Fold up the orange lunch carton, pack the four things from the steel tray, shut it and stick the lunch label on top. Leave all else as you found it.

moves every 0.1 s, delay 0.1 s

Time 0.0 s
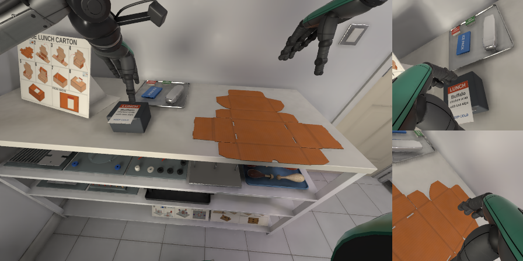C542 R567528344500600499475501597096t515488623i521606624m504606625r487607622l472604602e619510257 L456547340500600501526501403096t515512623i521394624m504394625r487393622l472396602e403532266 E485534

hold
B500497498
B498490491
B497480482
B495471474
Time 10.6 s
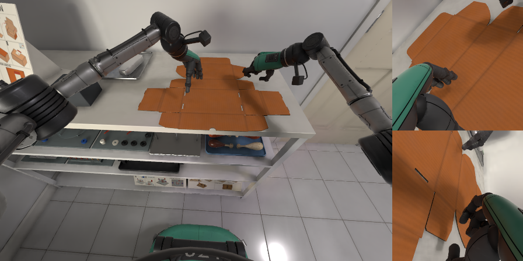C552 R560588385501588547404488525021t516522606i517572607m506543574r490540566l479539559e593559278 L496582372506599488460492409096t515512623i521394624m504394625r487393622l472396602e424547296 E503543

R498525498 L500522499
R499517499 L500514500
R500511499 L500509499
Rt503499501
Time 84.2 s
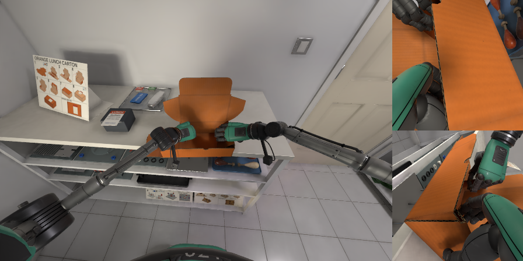C545 R534621354492581558400492497052t515518624i521587625m504585625r488593621l472583609e611564265 L485624364476572565407503463000t517460606i519446608m506454561r490457556l478458551e414592267 E503543

hold
Rr500498500
hold
hold
Rr500498500
hold
hold
Rr499499500
hold
Rr500499500
Rr500498500
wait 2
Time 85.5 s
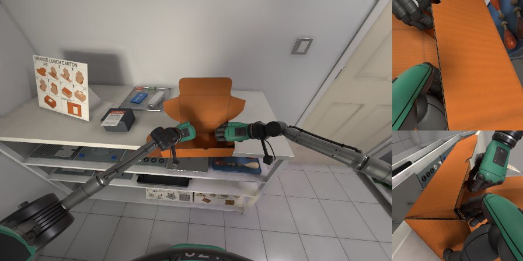C545 R534621355491580559400492496052t515518624i521587625m504585625r487586621l472583609e611564265 L485624364476572565407503463000t517460606i519446608m506454561r490457556l478458551e414592267 E503543

Rr500499500
Rr500499500
hold
Rr500499500
Rr500499500
Rr500499500
hold
Rr500499500
hold
hold
Rr500499500
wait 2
Rr500499500
hold
R503504504499501498500
R504507509499502496500r500499500
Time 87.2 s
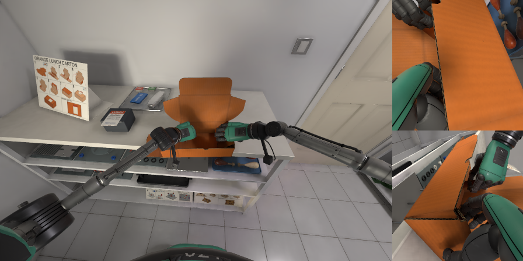C545 R534621355491580559400492496052t515519624i521587625m504585625r488583621l472583609e611564265 L485624364476572565407503463000t517460606i519446608m506454561r490457556l478458551e414592267 E503543

R504510514498503493500
R505512516498504492500
R506513516498505492500r500499500
R508515516498505491500
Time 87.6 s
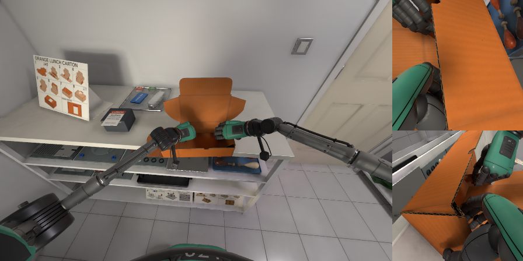C545 R536622359500581558400500500053t515518624i520588625m504585625r488582621l472583609e609564269 L485624364476572565407503463000t517460606i519446607m506454561r490457556l478458551e414592267 E503543

R506513514498503492500
R505510509498502495500t501503499m500495499r500499500
R504510507i499491500m500495500
Rr500499500
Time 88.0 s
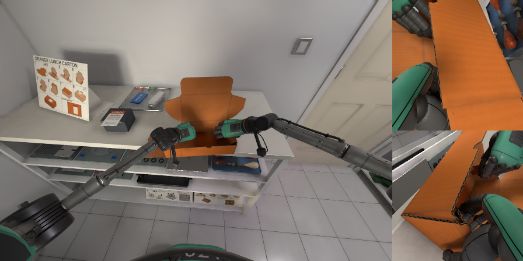C545 R536624362506582556400506501056t515518624i522589625m504589624r488581621l472583609e605563273 L485624364476572565407503463000t517460606i519446608m506454561r490457556l478458551e414592267 E503543

hold
R504509505500503497500
hold
hold
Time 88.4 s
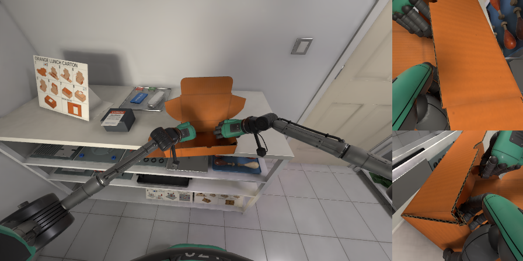C545 R536624362506582557400507501056t515518623i522589625m504589624r488580621l472583609e605563273 L485624364476572565407503463000t517460606i519446608m506454561r490457556l478458551e414592267 E503543

R505509505499499503500t500504500r500499500
R506509505499496507500
R508508505499495509500t500505500i499490500
R508505504500494510500t501504500i499490500m501495500
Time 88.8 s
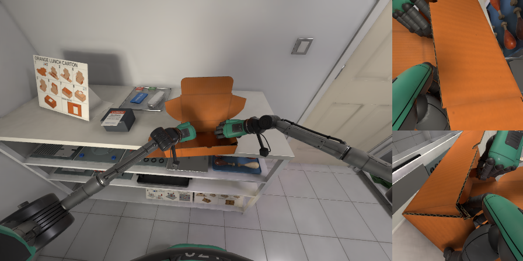C545 R536625362497583556400499496052t515520624i521588625m503588625r488580621l472583609e606565271 L485624364476572565407503463000t517460606i519446608m506454561r490457556l478458551e414592267 E503543

R508504504500493510500t501505499i499489500
R507503503499493510500t501506499i500488500m501495500
R505501502499496507500t501508499i500487500
Rt501509499i500486500
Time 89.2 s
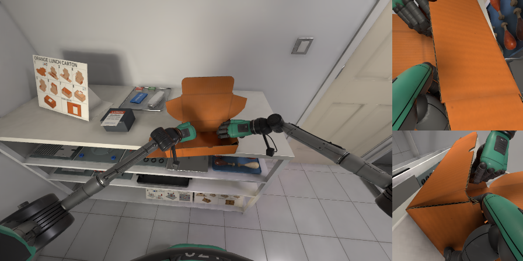C545 R537625363478581554402483486052t515521623i522589625m504586625r488579621l472583609e603571269 L485624363477572565407503464000t517460606i519446607m506454561r490457556l478458551e414592266 E503543

Rt501510499i499485500
Rt501511498i499484499
Rt501512498i499483499m500495499
Rt501513497i499482499
Rt502514497m500494499
hold
R502501501500500500500t502516497i499480499
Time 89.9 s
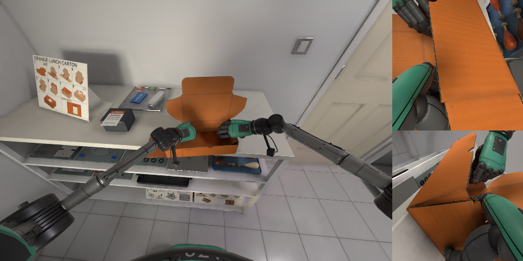C545 R537625363479581554402483486050t515522623i522589625m504585625r488579621l472583609e603571269 L485624364477572565407503464000t517460606i519446607m506454561r490457556l478458551e414592266 E503543

R501501500500503496500
R500501500500506491500t502518496i499479499m500494500r500499500
R500502501499507489500t503519495m500493499e506483506
R499502501499508489500t503521494
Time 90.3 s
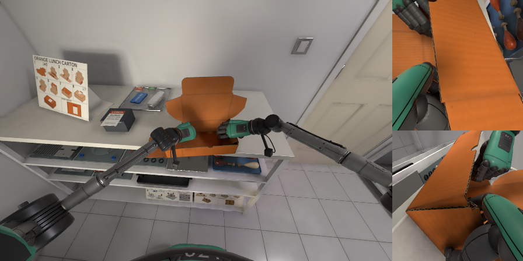C545 R537625363489582556401492492049t515522624i522586626m504585624r488579621l472583609e604569269 L485624364477572565407503464000t517460606i519446607m506454561r490457556l478458551e414592267 E503543

R499503501500509488500
R499504502500508489500t503524493i498484498m501492501r500501500
R499504503500506492500i498483498m501489501 L498510501
R499504504499505494500i498481498m501486500r500497500
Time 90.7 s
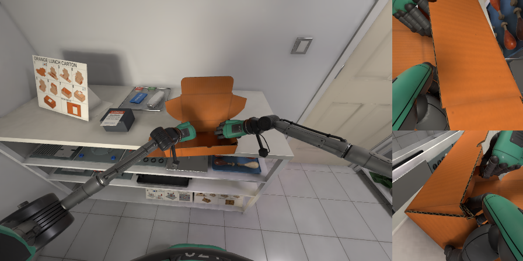C545 R537625362503582557400504499048t516525623i522585625m503589624r488580621l472583609e605562272 L485624364476572565407503463000t517460606i519446607m506454561r490457556l478458551e413592267 E503543

Rr500495500
hold
hold
R501504505499501500500
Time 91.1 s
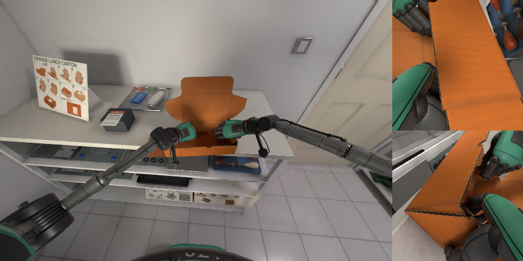C545 R537625362503582557400504499048t516524623i522585625m503589624r487580621l472583609e605562272 L485624364476572565407503463000t517460606i519446607m506454561r490457556l478458551e413592267 E503543

R502503505498498505500r500497500
R503502504498497507500r500501500
R504502503499495509500
R504501503499494510500t502524493m501490499r500503500
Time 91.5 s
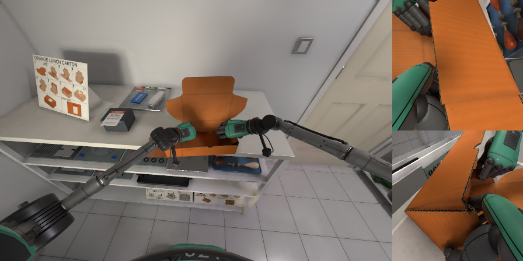C545 R537625362490582556401493492048t515523623i522586626m503585625r487579622l472583609e606566270 L485624364477572565407503464000t516460606i519446607m506454561r490457556l478458551e414592267 E503543

R504500502499494511500r500501500
R503500501499495508500t503523494i498478498r500498500
hold
Rt504521494i498475497m501492499
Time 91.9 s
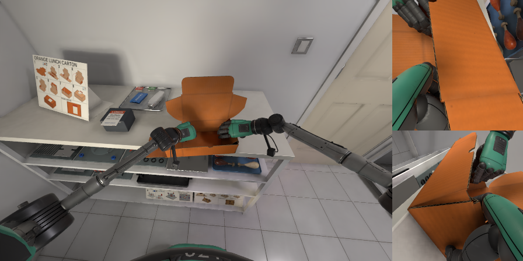C545 R538625363479581554402484486047t515524623i522589626m504584625r487578622l472583609e604569269 L485624364477572565407503464000t516460606i519446607m506454561r490457556l478458551e414592266 E503543

Rr500502500
hold
R501501501
Rm500493499r500499500
Ri498475497r500497500
R501501501500500501500
R500501501500503496500r500501500
R499502501499506492500
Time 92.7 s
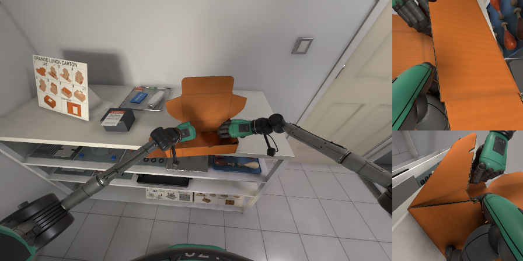C545 R538625363480581555402485487047t515524623i522589626m504584625r487578622l472583609e605568269 L485624364477572565407503464000t516460606i519446607m506454561r490457556l478458551e414592267 E503543

R498503501499507490500
R498503501500508489500e503482508
R498504501500508488500t505523494i498479498r500499500
R499503501500508489500t505524493i498482498
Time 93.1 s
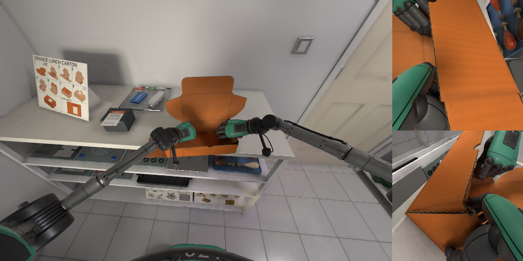C545 R537625363498583556400500497046t514523623i522584625m503585624r487580622l472583609e606562272 L485624364476572565407503464000t516460606i519446607m506454561r490457556l478458551e414592267 E503543

R499503502499506492500
R499503505499505495500t504521494m501488500
R499504505 Lt505482488
hold
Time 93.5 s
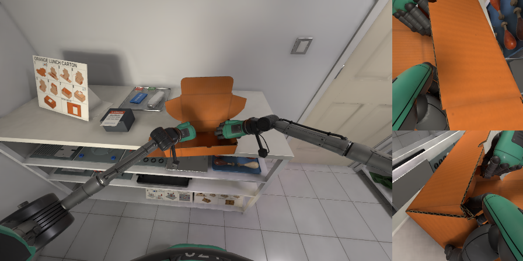C545 R537625362504582557400505500046t516525623i521585625m504587624r487579622l472583609e606560273 L485624364476572565407503463000t517460606i519446608m506454561r490457556l478458551e414592267 E503543

hold
R500504505498501500500
R501503505498498505500
R503502505499496507500t503521494m501489499r500501500
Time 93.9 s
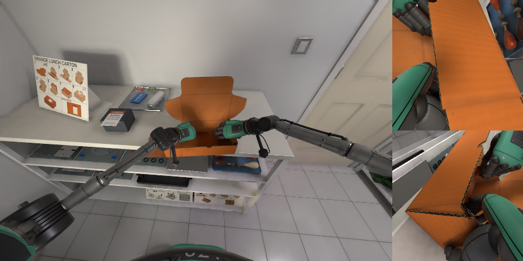C545 R537625362501582557400503498046t516524623i521585625m504586624r487579622l472583609e606561272 L485624364476572565407503463000t517460606i519446607m506454561r490457556l478458551e414592267 E503543

R504501504499495509500
R504501503499494511500
R503500503499494511500i498479498m501492499r500499500
R502500502500495508500
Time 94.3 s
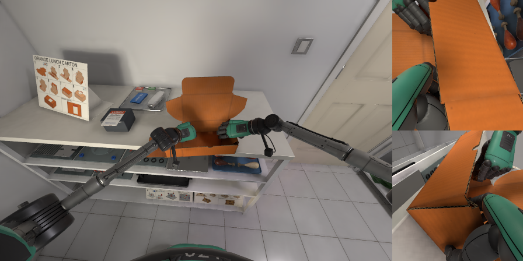C545 R538626362484582555401488489046t515525623i521587626m504584625r487580622l472583609e605567270 L485624364477572565407503464000t517460606i519446607m506454561r490457556l478458551e414592267 E503543

Ri499476497
Rt503525493i500472496m500490499r500495499l500497500
R500502501499500501500l500494500
R500502501t502526492
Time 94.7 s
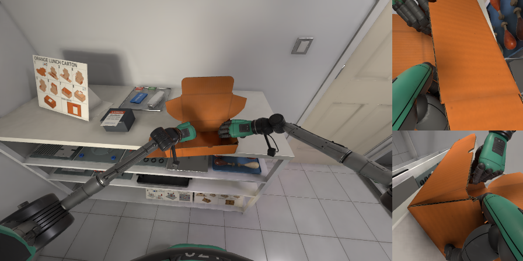C545 R538625363478581555402483486043t516525623i520586626m504581625r487576621l472581609e604568270 L485624364476572565407503464000t517460606i519446607m506454561r490457556l478458551e414592267 E503543

Rm500491498r500497500
hold
Rr500497500
R500503501500500499500
R499503501500503495500
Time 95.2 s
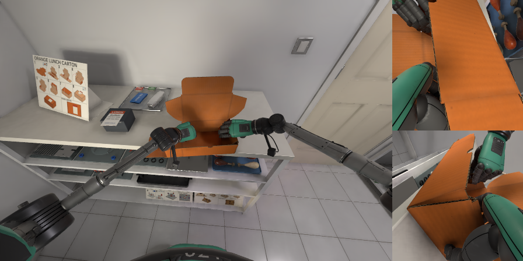C545 R538625363478581554402483486043t516525623i520585626m504580625r487573621l472577609e604568270 L485624364476572565407503464000t517460606i519446607m506454561r490457556l478458551e414592267 E503543

R498503501500506491500r500500501
R497504502500507489500
R498505502499508488500t502528490m500493499r500502500e502481509
R498506502499509487500
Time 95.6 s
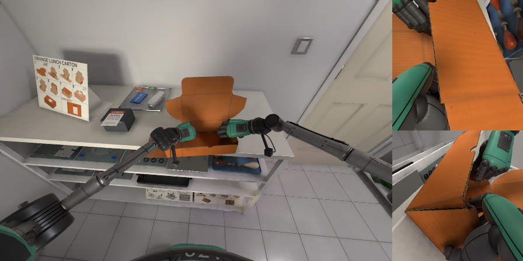C545 R537625363492582556400494494043t516523624i520583625m504579624r487572622l472577609e606562272 L485624364476572565407503463000t517460606i519446607m506454561r490457556l478458551e414592267 E503543

R499507503500508487500t502530489i501478497m500494500r500502500
R500508503500506491500t502530490i501479497r500498500
Rr500496500
hold
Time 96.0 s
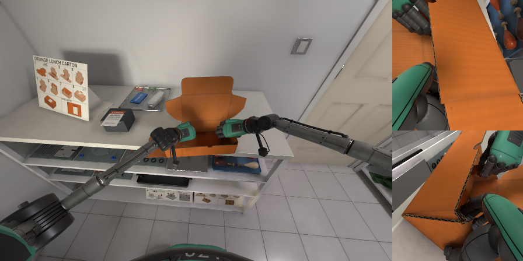C545 R537624363503582557400504501043t516523624i521583625m504580625r487573621l472577609e606559274 L485624364476572565407503463000t517460606i519446608m506454561r490457556l478458551e414592267 E503543

R500509503499503494500t501528490i500477497r500503500
hold
hold
R501508503499500499500r500497500
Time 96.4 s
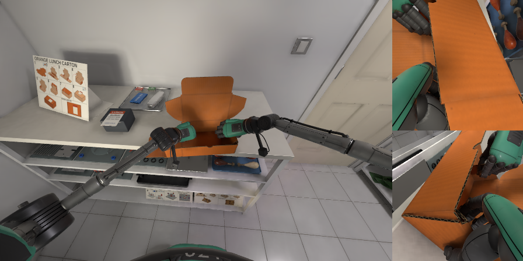C545 R537624362503583556400504501043t516523624i521583625m503580625r487574621l472577609e606558274 L485624364476572565407503463000t517460606i519446608m506454561r490457556l478458551e414592267 E503543

R502508503499497504500
R503507503499495506500
R503506503500494507500t501529490r500503500
R503506503500493509500 Lt506482487i503514490
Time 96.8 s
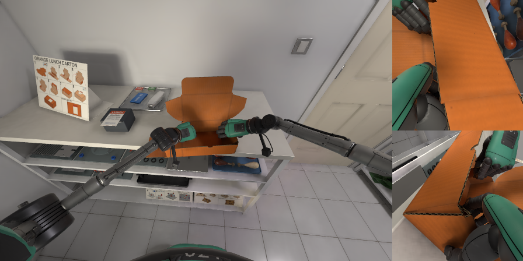C545 R537624362493583556400495495042t515524623i521583625m503579625r487571621l472577609e606562272 L485624364476572565407503464000t517460606i519446607m506454561r490457556l478458551e414592267 E503543

R502505503500493509500t501526491m501492498
R500504503499495506500t501524492i500475496r500497500
hold
hold
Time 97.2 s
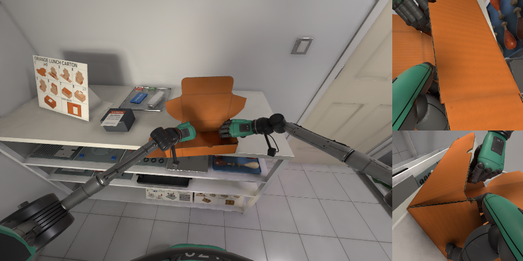C545 R538624363478581554402483487038t515527622i521583625m504579625r487573621l472577609e605567270 L485624364476572566407503463000t517460606i519446607m506454561r490457556l478458551e414592267 E503543

R498505502500499500500t501523493r500502500
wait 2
Rr500498500
hold
R498505502500499499500
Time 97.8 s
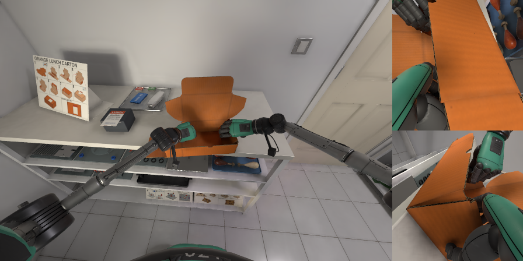C545 R538624363478581555402483487038t515527622i521583625m504578625r487573621l472577609e605567270 L485624364476572566407503463000t517460606i519446607m506454561r490457556l478458551e414592267 E503543

R497505502500502495500r500502500
R496506502499505491500
R496507502499507489500e502482509
R496507502500507488500t501525492i500478497m500494499r500498500e501480510
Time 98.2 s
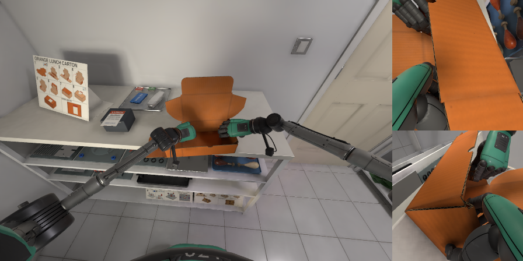C545 R537624363488582555401491492039t515525623i521581625m504577624r487574622l472577609e606565271 L485624364476572566407503463000t517460606i519446608m506454561r490457556l478458551e414592267 E503543

R496508502500507487500t501527491i500480497m500495499r501496499
R497509503499507487500m500496500r501498500
R499509503499505491500t501530490i501483498r500502500
Rt503530490i500482498m501495500
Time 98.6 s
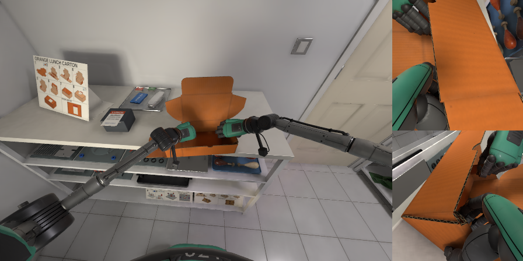C545 R537624363504583556400505501040t515523624i520579624m503577624r488571621l472577609e606557275 L485624364476572566407503463000t517460606i519446608m506454561r490457556l478458551e414592267 E503543

hold
Rt503529490m501494499r500498500
hold
hold
R501510503499499500500r500502500
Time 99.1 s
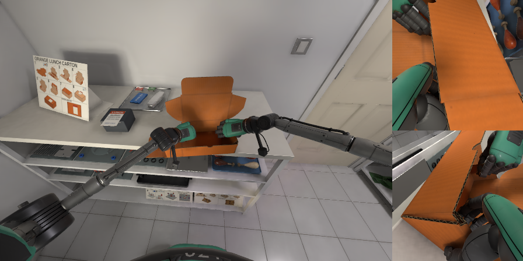C545 R537624363504582556400504501040t515523624i520579624m504577624r488572621l472577609e606556275 L485624364476572566407503463000t517460606i519446608m506454561r490457556l478458551e414592267 E503543

R502509503499496504500
R503508503499495507500
R503508503499494508500r500498500
R503507503499493509500
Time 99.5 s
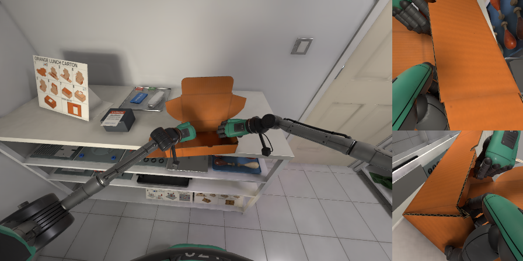C545 R537624363492583556400494494038t515525623i520580625m504577624r488574621l472577609e606562272 L485624364476572566407503463000t517460606i519446608m506454561r490457556l478458551e414592267 E503543

R502506503500492510500t503525492i500478497m500493499
Ri500477496m500492498r500502500
R498506502500498502500
Rt503521494
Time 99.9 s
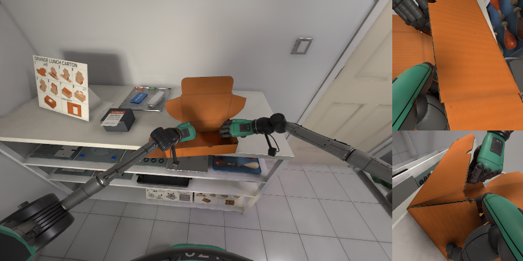C545 R538624363479581555402483487036t515528622i520581625m504577625r488573621l472577609e605566270 L485624364476572566407503463000t517460606i519446608m506454561r490457556l478458551e414592267 E503543

Rr500498500
hold
hold
R498504502503497502500t501511497i500488498m500496499r500500499
R497503502506495504500t500501500i500501500m500500501r500502500
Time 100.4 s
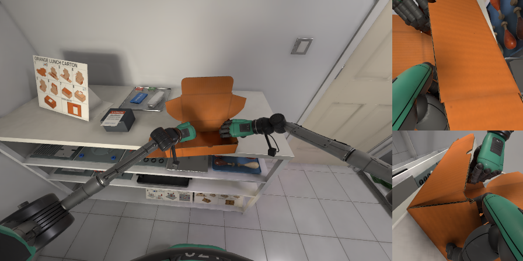C545 R538624363477580556403483485036t515527622i520581625m504576624r488572621l472577609e605566270 L485624364476572566407503463000t517460606i519446607m506454561r490457556l478458551e414592267 E503543

R497502502508494504500t499500500m500501500r500503500l500501500
R496501502508494504500t499500500m500501500
R496499502508494505500
R496498501509494505500
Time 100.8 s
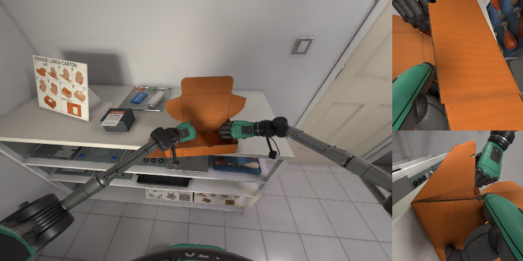C545 R537623363468571563405479476042t516523623i520583625m503577625r488574621l472578609e604571267 L485624364476572566407503463000t517460606i519446607m506454561r490457556l478458551e414592266 E503543

R496497501509494504500t499498501i501499500m501501501r500501500
R496497501508494504500t499505500i501497500m501499500
R497499501506496503500t499513498i501494500m500497500
R498500501t500522495i500492499m500495499
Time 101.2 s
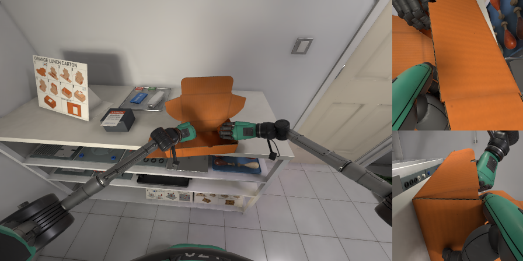C545 R536622363461563567408478468046t517519624i521582625m504577625r488575621l472578609e603574266 L485624364476572566407503463000t517460606i519446607m506454561r490457556l478458551e414592266 E503543

hold
Rt498516497i500497500m500499500
Rt497511498i500500501m500502500
R497502501t497507499i500501500m500503500e499499502
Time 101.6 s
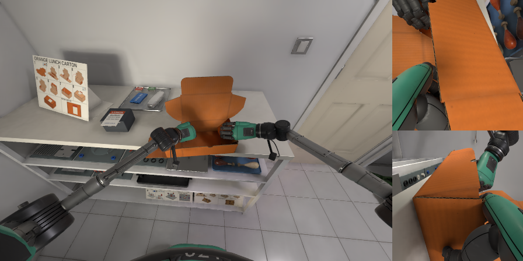C545 R537622363462563568408478468041t517521624i521580625m504573624r488575621l472578609e603574266 L485624364476572566407503463000t517460606i519446607m506454561r490457556l478458551e414592266 E503543

R496505501t497505500i500501500m500503501
R496508501t497504500i500502500
R496512500
R495514500t498507499i501500500
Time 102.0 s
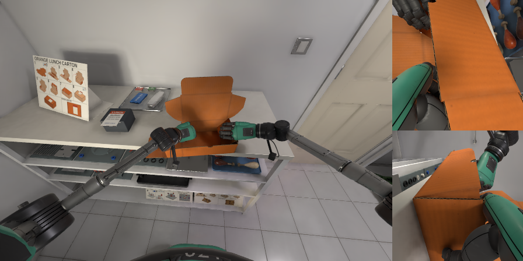C545 R536622364461563568408477468046t516518625i521582626m504577625r488575621l472578609e603573267 L485624364476572566407503463000t517460606i519446608m506454561r490457556l478458551e414592267 E503543

Rt500510499i500497500m500499500
R496513501t500513498i500495500
Rt501512498
Rt501511498i500497499
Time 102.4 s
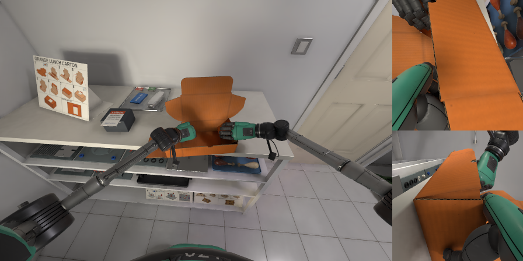C545 R536623364461564567408477468044t515519624i521580626m504576625r488575621l472578609e603573267 L485624364476572566407503463000t517460606i519446608m506454561r490457556l478458551e414592267 E503543

Rt501508499i500499500
Rt501506500i500501500m500501500 L499509501t503490494i501508495m500500501
Rt501505500 L499508501t500500501i500501500
L499506501t500501500i500499500
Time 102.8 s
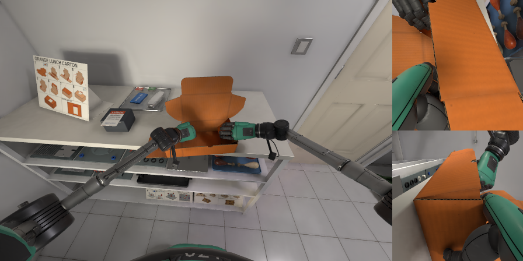C545 R536623364462564566408478468046t514518625i521581626m504577625r488575621l472578609e603573267 L485624364476572565407503463000t517461607i519446608m506454561r490457556l478458551e414592267 E503543

Rt501507499i500499500 L499505501t500502500i500498500
Rt501509499i500498500m500499500 L499503502t501502499i500497500
Rt501510499i500497500 L499500503t501502499i500496500
Rt501512498m500499499 L498488502t501509499i499491500m500502504r500501504l500501501
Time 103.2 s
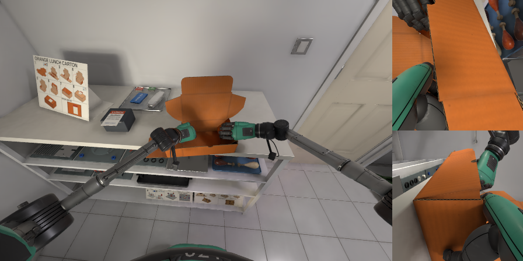C545 R536623363462564566408478468045t514519624i521581626m504576625r488575621l472578609e603573267 L485625363476572565407502463000t517463607i519444608m506454561r490457556l478458551e414592267 E503543

Rt501510498 L495468498499499499500t499515500i498487500m500501506l501502505
Rt501507499i500499500 L495458494495496497500t499513500i498487500m500502508r500503504l500502504
Rt501505500m500501501 L496463492490492494500m500501508r500501505l501502504
Rt501504500i500500499 L498473493488490492500t500502500r500501505l500501504
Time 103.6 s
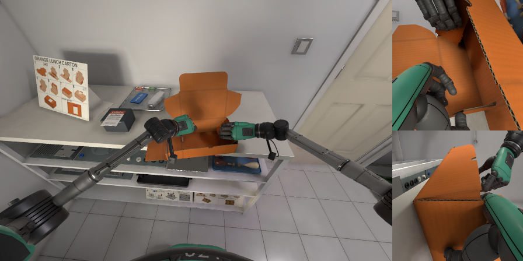C545 R536623363461564566408478468043t514520624i521581626m504576624r488575621l472578609e603573267 L483611361476576561409503460019t516477606i517430608m506456569r490460561l478460555e411590268 E503543

Rt501504500 L499480494487489491500m500500504r500500504
Rt501503500m500501500 L500484495486489491500l500500503
Ri500500501 L500487495487489491500r500500501
Rt501502500 L500490496489488491500r500500501
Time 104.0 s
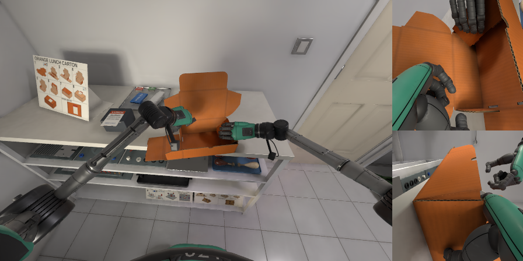C545 R536623363461564566408477468045t514519625i521582625m504577625r488575621l472578609e603573267 L483603356479588542417506445021t517478606i517428608m506457574r490460565l478461559e413589271 E503543

L501493498493485491500
Rt501506499i500498500m500499500 L501497499496483492500
Rt501508498i500496499 L501499500497483493500
Rt501509498 L501500501497483494500
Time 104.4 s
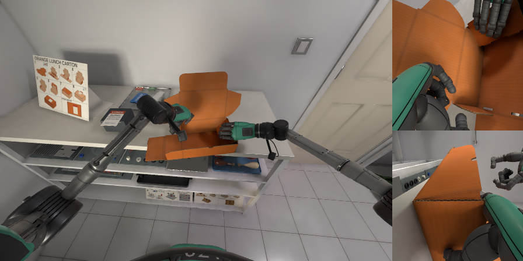C545 R536623363461564566408477468045t514520624i521582626m504577625r488575621l472578609e603573267 L483601354484595528435512425021t517478606i517428608m506457574r490460566l478461560e418592271 E503543

Ri500497500 L502500501498482494500
Rt501507499i500498500 L502500501499482494500
Rt501506499 L502501501499482494500
Ri500499500 L501501501499482494500
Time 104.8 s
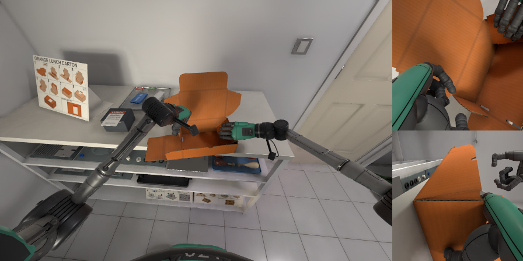C545 R536623363461564566408477468044t514520624i521581625m504577625r488575621l472578609e603573267 L484600353487597523458515410021t517478606i517428608m506457574r490460566l478461560e424595270 E503543

Rt501505500 L501501501499482494500
L501501501499482494500
L502502501499482494500
L502502501499482494500
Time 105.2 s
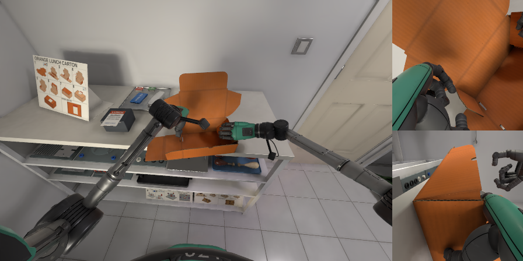C545 R536623363461564566408477468044t514520624i521582625m504577625r488575621l472578609e603573267 L484600352491598519485517403021t517478606i517428608m506457574r490460566l478461560e430597268 E503543

Rt501504499i500499500m500501500 L501501502499482494500
L501501502499482494500
Rt501503500i501500500 L501501501499482494500e507498506
Rt501505500i500499500 L501502501499486496500e499495508
